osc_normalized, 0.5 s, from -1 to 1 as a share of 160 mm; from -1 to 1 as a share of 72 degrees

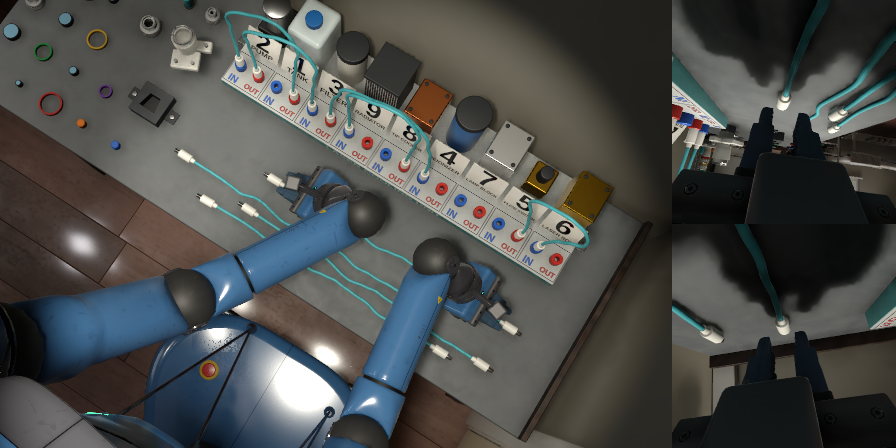R 485 -320 50, -1 -68 -74, 100 -2 0, 23. L 496 124 51, 2 68 -73, -100 3 0, 23. Base. Camera 274 -115 1497, 14 9 -99, 52 -86 0

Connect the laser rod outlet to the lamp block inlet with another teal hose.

[-0.005, -0.176, -0.159, 0.000, 0.000, 0.000, 0.52, 0.012, 0.178, -0.161, 0.000, 0.000, 0.000, 0.51, 0.000, 0.000, 0.000]
